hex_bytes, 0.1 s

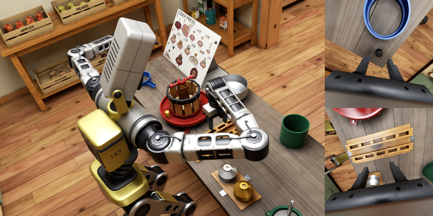R 82 985 887, 0 100 0, 88 0 48, 60. L -383 1078 1489, 0 100 0, -66 0 -75, 48. Base. Camera 1139, -11 69 71, 99 16 0

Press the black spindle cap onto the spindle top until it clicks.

80080080080080080075480C7FA89A8008008008FD800800800
